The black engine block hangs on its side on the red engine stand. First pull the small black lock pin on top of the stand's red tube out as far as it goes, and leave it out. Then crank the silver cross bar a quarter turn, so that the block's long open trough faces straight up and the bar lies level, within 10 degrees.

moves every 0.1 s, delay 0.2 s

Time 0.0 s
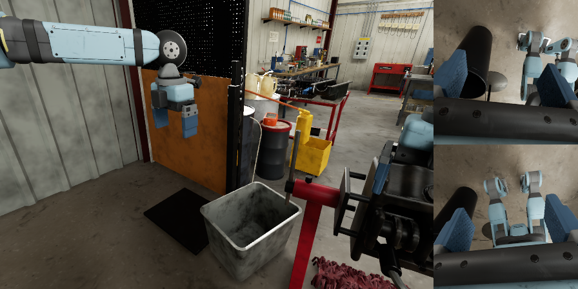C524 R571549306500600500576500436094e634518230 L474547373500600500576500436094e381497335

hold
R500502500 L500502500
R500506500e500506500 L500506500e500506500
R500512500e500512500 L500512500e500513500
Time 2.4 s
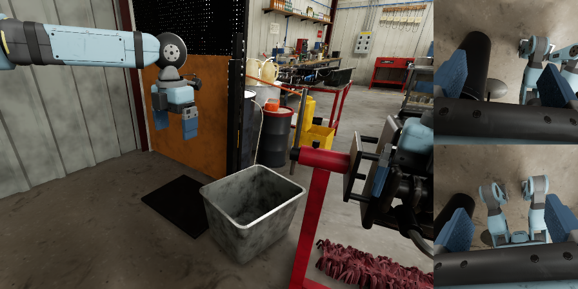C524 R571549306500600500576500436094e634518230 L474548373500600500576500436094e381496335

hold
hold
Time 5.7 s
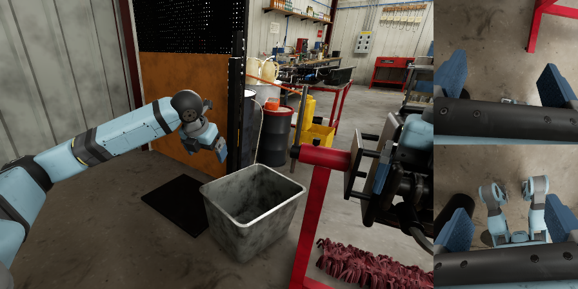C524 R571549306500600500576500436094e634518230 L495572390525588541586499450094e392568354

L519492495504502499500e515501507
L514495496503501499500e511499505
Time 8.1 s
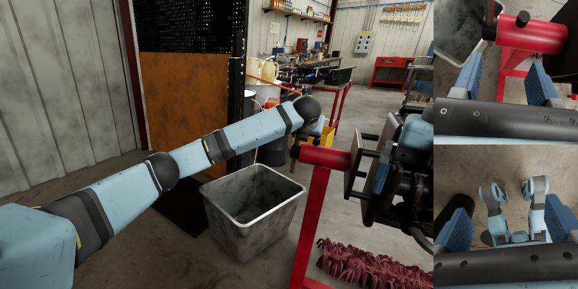C524 R571549306500600500576500436094e634518230 L576566415538560570588501452058e466571363

L528519533504500498500
L522520532503500499500
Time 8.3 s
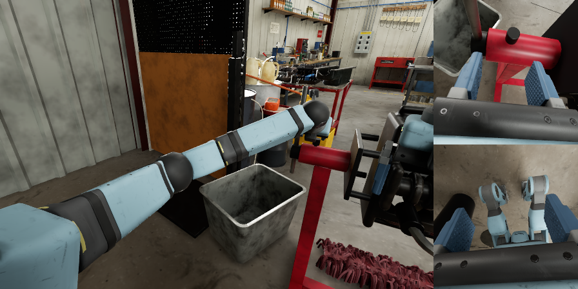C524 R571549306500600500576500436094e634518230 L584568422539557573588500453058e474570361

L516518527
L511514521
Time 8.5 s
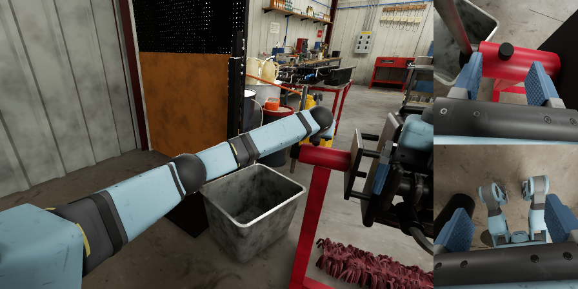C524 R571549306500600500576500436094e634518230 L591572429539554574588500453058e482570358

L507510516
L504507511
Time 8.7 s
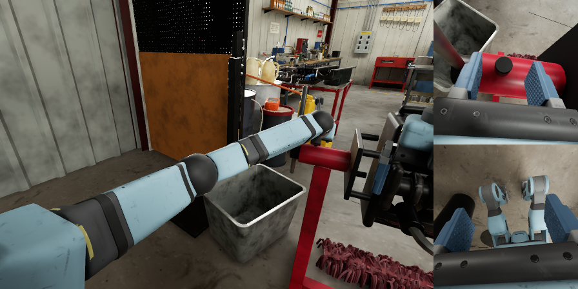C524 R571549306500600500576500436094e634518230 L595576435539553575588501453058e489568355

L502504506
hold
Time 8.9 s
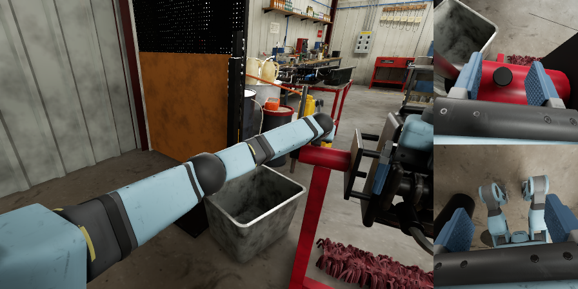C524 R571549306500600500576500436094e634518230 L597579439539553575588501453058e493567353

hold
hold
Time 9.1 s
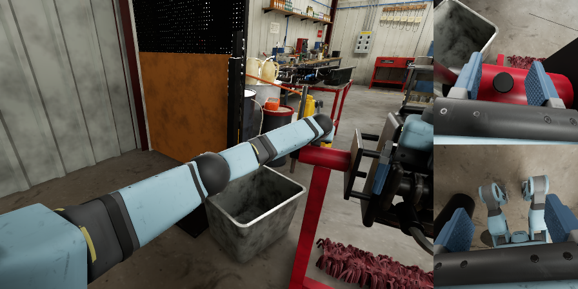C524 R571549306500600500576500436094e634518230 L597580440540553575588501453058e495566352

L499503500499500500486
L498505500499500500460
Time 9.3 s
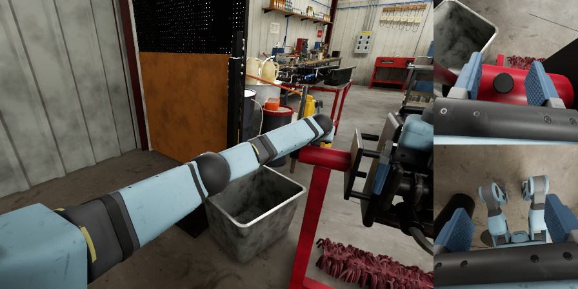C524 R571549306500600500576500436094e634518230 L597580440540553575588500453058e495566353

L498503500500500500460
L500501500500500500460
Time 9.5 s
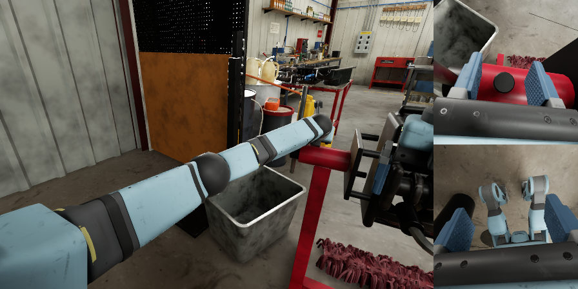C524 R571549306500600500576500436094e634518230 L597580440540553575588500453058e495566353

L500500500500500500473
L499499500
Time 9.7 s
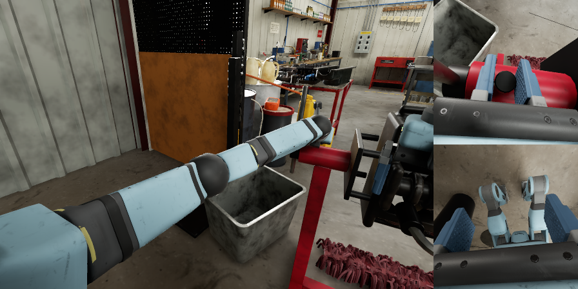C524 R571549306500600500576500436094e634518230 L597581440540553575588500453025e494567353

L499495500
L499489500
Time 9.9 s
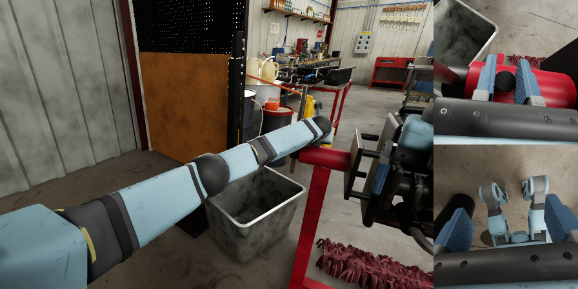C524 R571549306500600500576500436094e634518230 L597581440540553575588500453025e494567353

L499482500
L499480500e500488504
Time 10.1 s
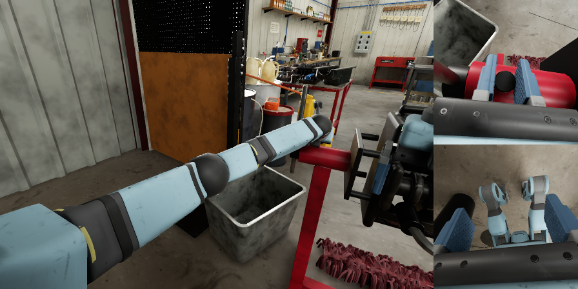C524 R571549306500600500576500436094e634518230 L597581440540553575588500453025e494567353

L499482500
L499486500
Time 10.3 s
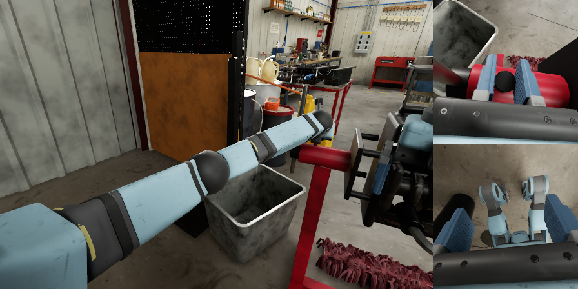C524 R571549306500600500576500436094e634518230 L597576440540553575588500453025e494565353

L499491500
hold
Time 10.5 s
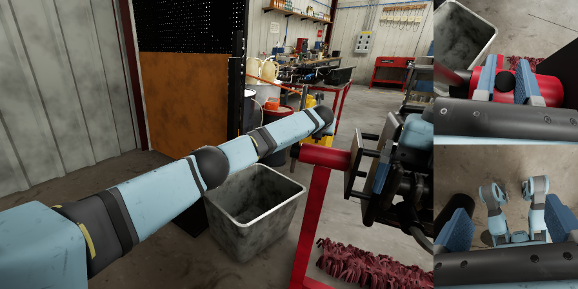C524 R571549306500600500576500436094e634518230 L597573440540553575588500453025e494562354

hold
hold
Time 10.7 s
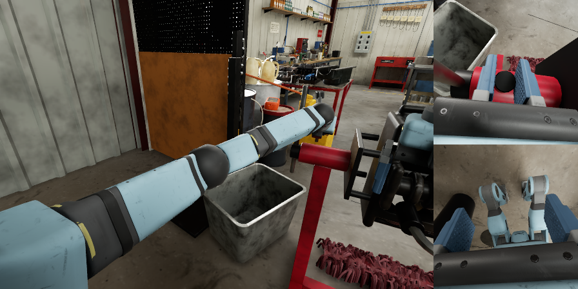C524 R571549306500600500576500436094e634518229 L597572440540554575588500453025e494562354

L499496500500499499540
L499496500500499499540
L499496500500500500540
L500500500500500500526
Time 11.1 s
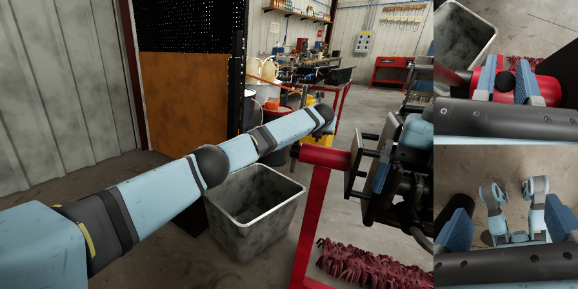C524 R571549306500600500576500436094e634518229 L597572440540554575588500453025e494562354

hold
hold
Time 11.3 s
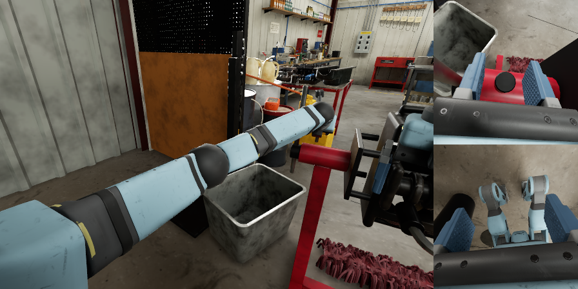C524 R571548306500600500576500436094e634518230 L597571440540553575588500453062e494561354

L499497498
L497493494
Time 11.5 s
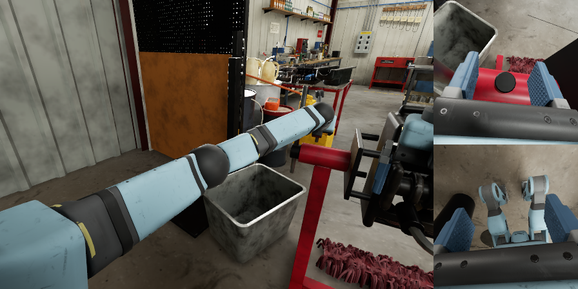C524 R571549306500600500576500436094e634518230 L597571440540553575588500453066e494562354

L494489491500502500500
L491483486501505499500
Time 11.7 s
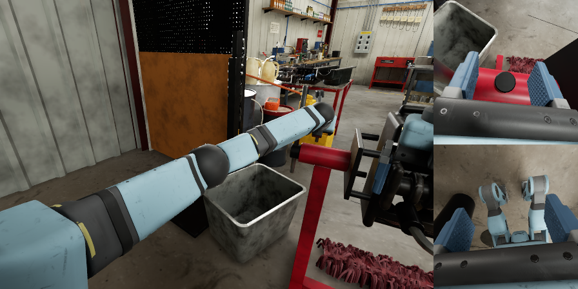C524 R571549306500600500576500436094e634518230 L597571440540553575588500453066e494562354

L487477485502508497500
L485474485503513496500
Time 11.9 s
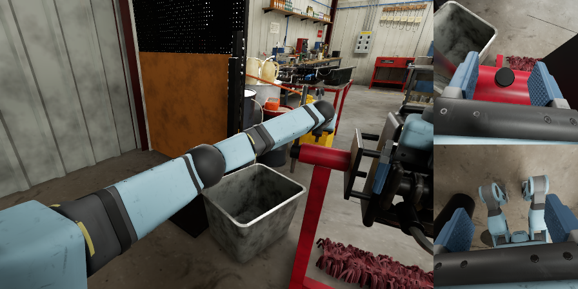C524 R571549306500600500576500436094e634518230 L595568438541553574588500452066e491562355

L483475488503516496500
L482475491503516495500e463501512
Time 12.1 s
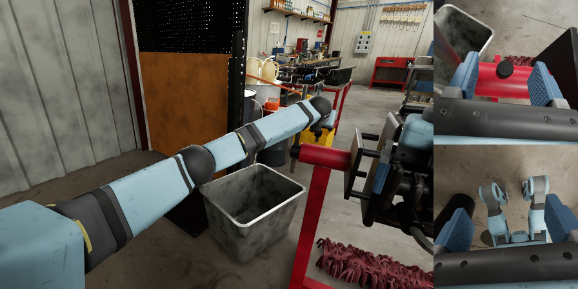C524 R571549306500600500576500436094e634518230 L593563434546551573585499447066e484564358

L480475495503516495500
L478476498504516496500
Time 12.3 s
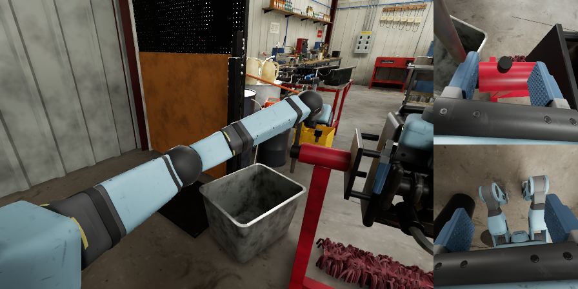C524 R571548306500600500576500436094e634518230 L589558431556548568578498437066e476566361

L478478503504516495500
L479479509503516495500
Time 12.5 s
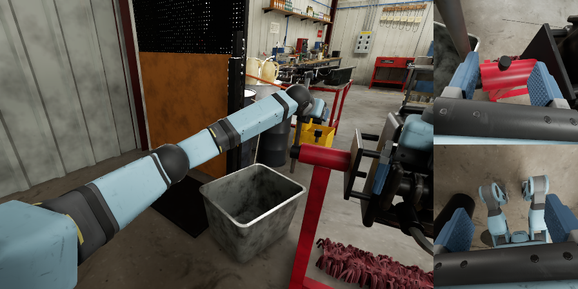C524 R571549306500600500576500436094e634518230 L584552430565544562570497428066e468566364

L482480515503516496500
L487481520503516496500
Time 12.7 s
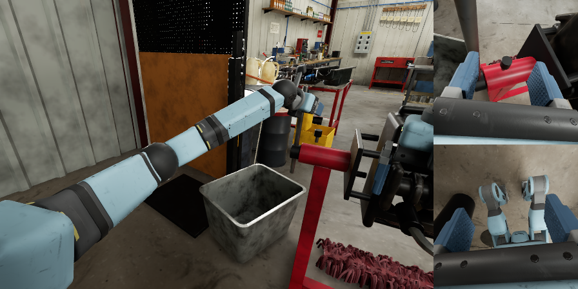C524 R571549306500600500576500436094e634518230 L579547430574540555560497420066e461566365

L498485523503516495500
L510490524504516495500
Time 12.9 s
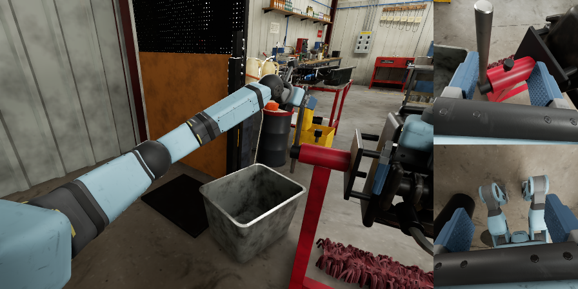C524 R571549306500600500576500436094e634518230 L575543434581536546550497414066e458564366

L518494520504514496500
L520496513503511497500
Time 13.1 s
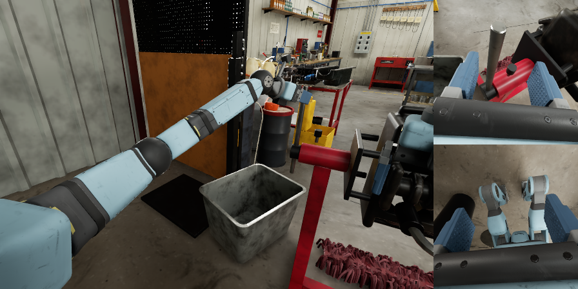C524 R571549306500600500576500436094e634518230 L574540437586533539542497409066e460562366

L518497508502507498500
L515499505501503499500
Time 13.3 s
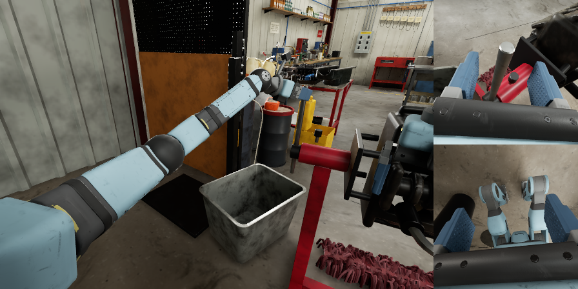C524 R571549306500600500576500436094e634518230 L578538443592528526528499404066e469559364

L510501503
hold
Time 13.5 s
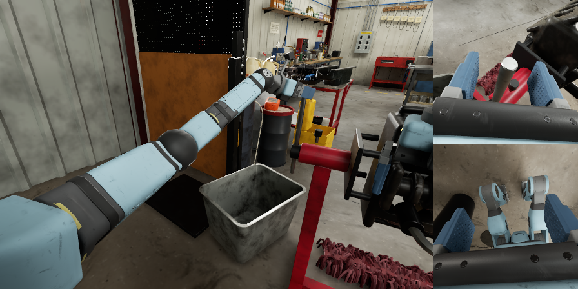C524 R571549306500600500576500436094e634518230 L582537445594526521522500402066e477555362

hold
hold
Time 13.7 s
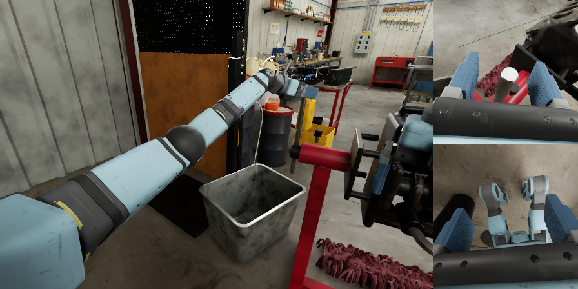C524 R571549306500600500576500436094e634518230 L584537446595526520521500402066e481553361

L501500500500500500460
L501500500500500500460
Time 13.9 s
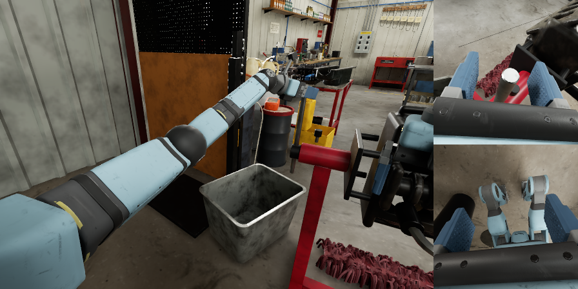C524 R571549306500600500576500436094e634518230 L585538446594526521521500402066e481553361

L500499500500500500460
L499500500500500500460
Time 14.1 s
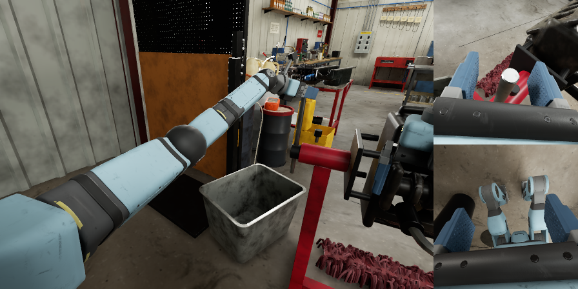C524 R571549306500600500576500436094e634518230 L585538446594526521521500402066e481553361

L500500500500500500473
hold
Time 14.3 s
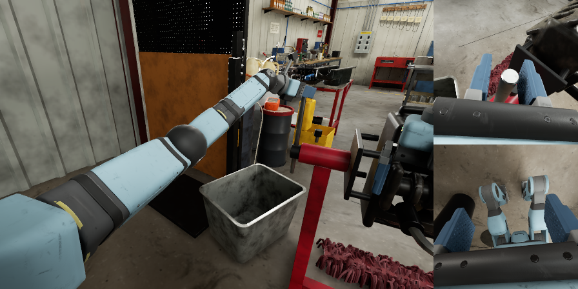C524 R571549306500600500576500436094e634518230 L585537446594526521521500402026e481552361

hold
hold
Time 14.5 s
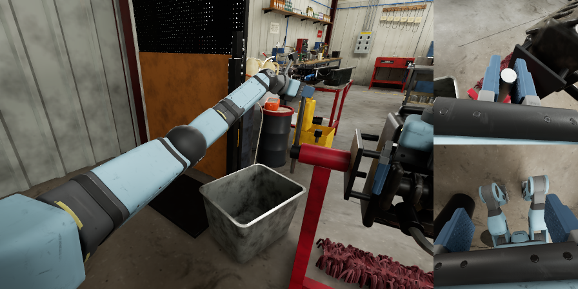C524 R571549306500600500576500436094e634518230 L585537446594526520521500402017e481553361

L499500501
L498500499502501499500
L495500493504502498500
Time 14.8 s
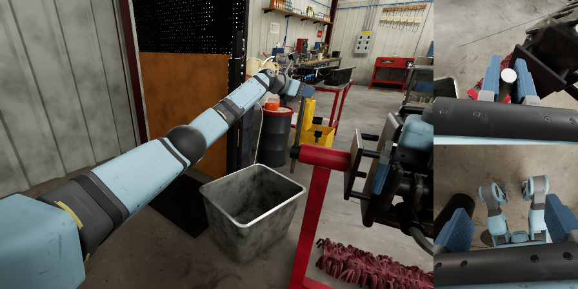C524 R571549306500600500576500436094e634518230 L585537446594526520521500402018e481553361

L492500486507503496500
L488501478511505496500
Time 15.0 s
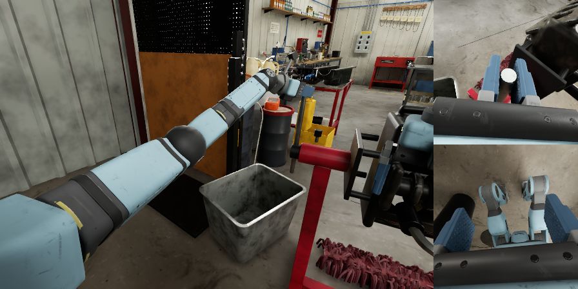C524 R571549306500600500576500436094e634518230 L585537446595526520521500402018e480553361

L485502471514507496500
L483504467516509496500e467537503
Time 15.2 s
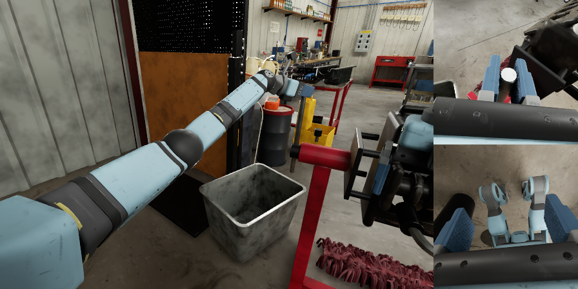C525 R571549306500600500576500436094e634518229 L584537444596522519519502402018e477557361

L483507465517511496500e470534501
L484509466517511497500e474530499
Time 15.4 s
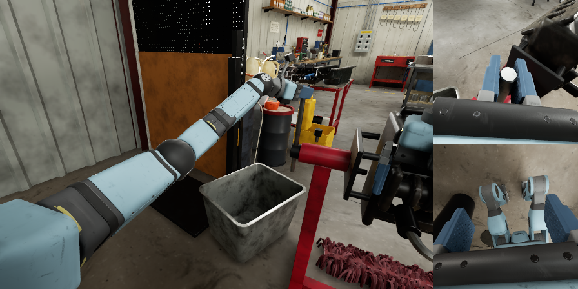C525 R571549306500600500576500436094e634518229 L581537439597516516514510402018e472564362

L485511467517512499500
L486513468517512500500
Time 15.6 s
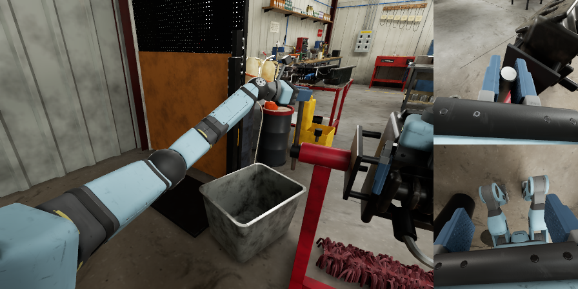C525 R571549306500600500576500436094e634518229 L578538432599511509507520402017e466571363

L487515469517511500500
L487517470518511500500
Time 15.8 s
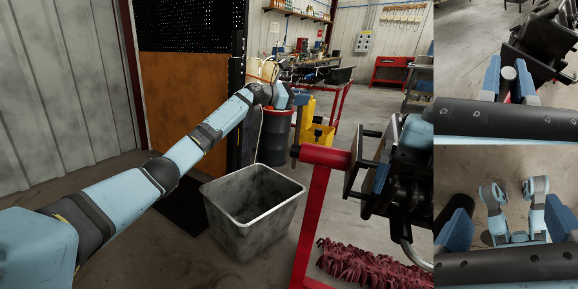C524 R571549306500600500576500436094e634518229 L575540426600508502499530405017e462576362

L488519470518512501500
L488521470519512502500
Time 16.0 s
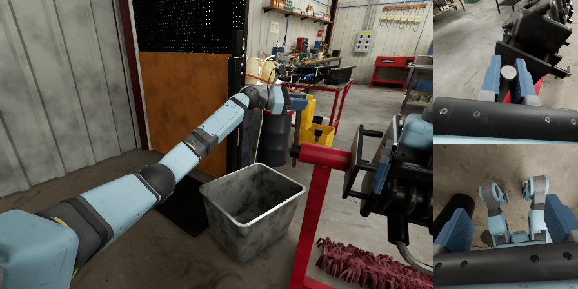C524 R571549306500600500576500436094e634518229 L573541422600506496494538408016e459580361

L489523471519512503500
L490525471519511503500
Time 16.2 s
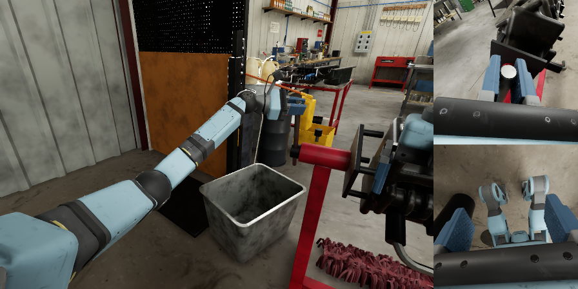C524 R571549306500600500576500436094e634518229 L569545416599506488486550415017e457584360

L491527472520510503500e483513496
L491530472521510503500e482512496
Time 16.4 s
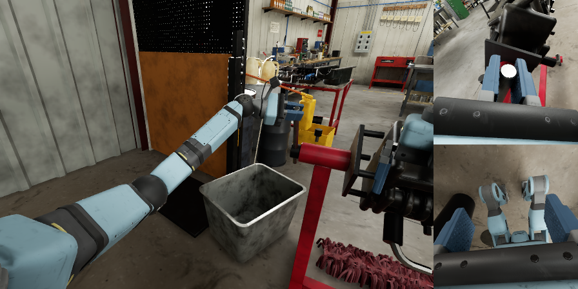C524 R571549306500600500576500436094e634518229 L567548412598509481480560422018e454587360

L492532473521509503500
L493535473521508502500
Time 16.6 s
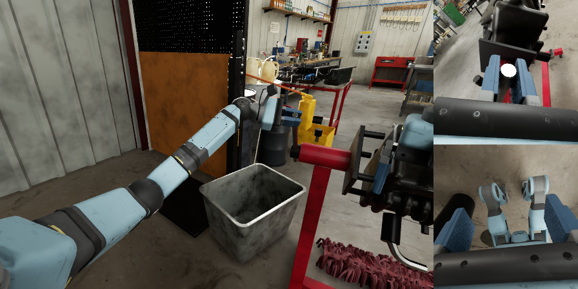C524 R571549306500600500576500436094e634518229 L564552407596512476474568432018e451589359

L493538474522507501500
L494542475523506501500
